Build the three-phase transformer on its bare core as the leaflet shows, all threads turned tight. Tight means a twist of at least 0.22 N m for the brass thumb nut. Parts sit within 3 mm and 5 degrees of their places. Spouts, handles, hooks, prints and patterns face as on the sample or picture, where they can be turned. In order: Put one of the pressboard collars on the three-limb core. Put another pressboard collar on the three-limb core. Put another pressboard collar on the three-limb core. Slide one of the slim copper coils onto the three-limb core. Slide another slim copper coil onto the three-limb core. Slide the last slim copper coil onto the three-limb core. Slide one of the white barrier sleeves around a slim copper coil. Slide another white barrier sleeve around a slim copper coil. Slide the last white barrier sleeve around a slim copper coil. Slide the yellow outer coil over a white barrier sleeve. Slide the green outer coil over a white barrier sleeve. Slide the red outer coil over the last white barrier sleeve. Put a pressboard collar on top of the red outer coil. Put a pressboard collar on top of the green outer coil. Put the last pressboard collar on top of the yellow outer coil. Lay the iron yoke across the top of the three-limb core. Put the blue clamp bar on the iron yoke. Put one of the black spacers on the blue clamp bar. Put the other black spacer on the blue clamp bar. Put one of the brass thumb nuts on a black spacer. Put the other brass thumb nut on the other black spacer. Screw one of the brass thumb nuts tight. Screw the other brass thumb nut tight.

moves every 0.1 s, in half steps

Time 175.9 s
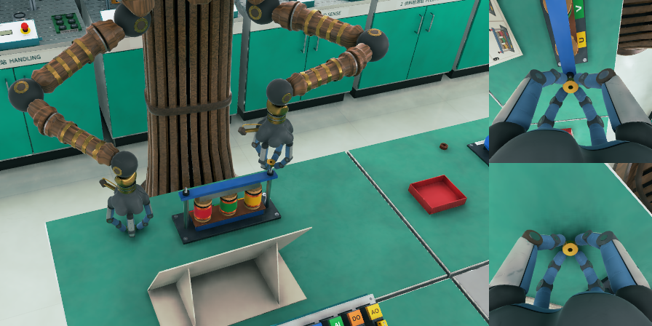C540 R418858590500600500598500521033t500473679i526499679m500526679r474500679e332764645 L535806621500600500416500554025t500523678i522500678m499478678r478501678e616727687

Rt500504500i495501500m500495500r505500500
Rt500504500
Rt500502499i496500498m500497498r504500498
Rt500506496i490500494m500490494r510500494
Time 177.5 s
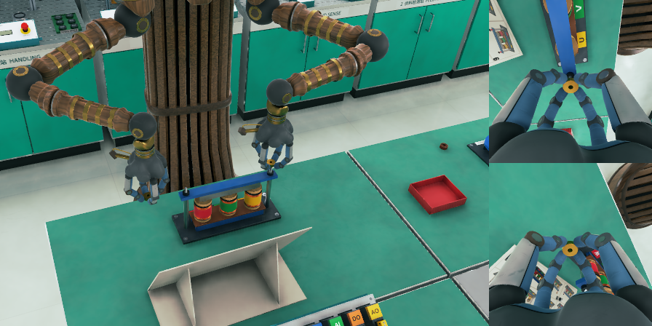C540 R434821591500600499587500549025t500477678i522500678m500522678r477499678e340743631 L535806621500600500416500554025t500523678i523500678m500478677r478501678e616727687

R579426507500478500500e564458448
R586436506500476500500e571458447 Lt500489494m499514493
R586456508500476500500
R582476508500478500500
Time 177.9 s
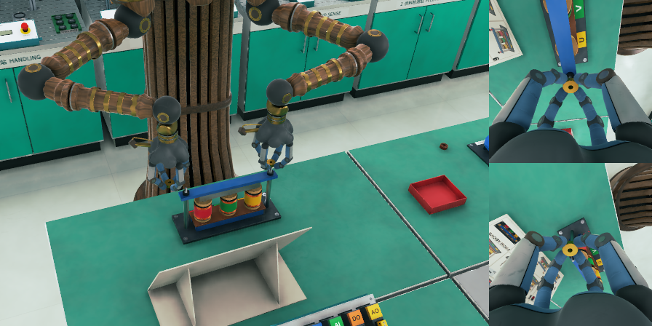C540 R454806592500600500576500565025t500477678i522500678m500522678r477499678e354735620 L535806621500600500416500554025t500523678i523500678m500478677r478501678e616727687

R565494504500482500500
R544506505500486500500
R521506504
R505500502499498498500
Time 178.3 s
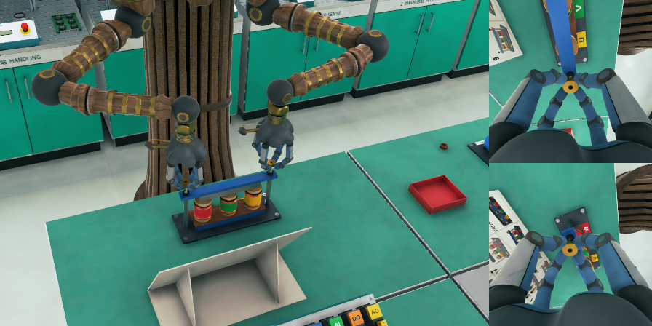C540 R465806592499600500569500573025t500477678i522500678m500522678r477499678e363735615 L535806621500600500416500554025t500523678i523500678m500478678r478501678e616727687

hold
hold
hold
hold
R499500503i485498492r516502492
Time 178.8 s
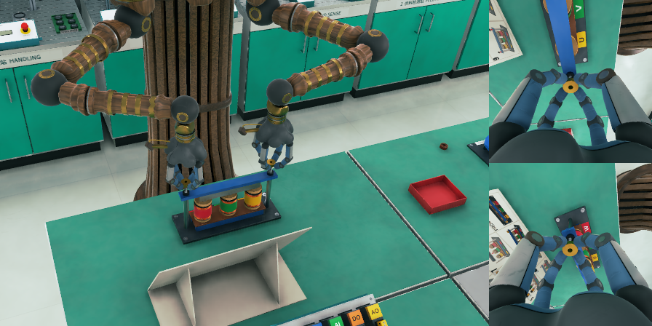C540 R465806592500600500569500573025t500477678i522500678m500522678r477499678e363736615 L535806621500600500416500554025t500523678i523500678m500478678r478501678e616727687

hold
hold
hold
R499506503 L502506504
R500514504 L503514503
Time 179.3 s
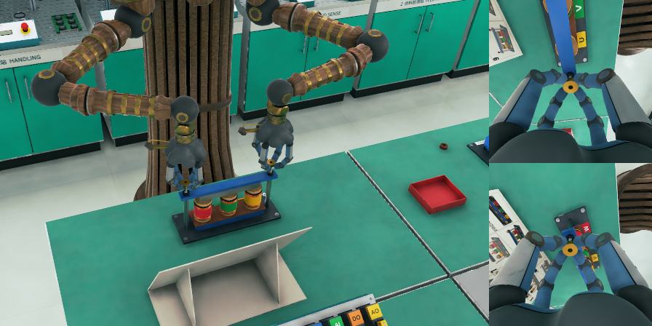C540 R465806592500600500569500573025t500477678i522499678m500522678r477500678e363736615 L535806621500600500416500554025t500523678i523500678m500478678r478501678e616727687

R502518504 L503516503
R501516502 L503514501
R499516503 L501514502
R499514503 L499514503
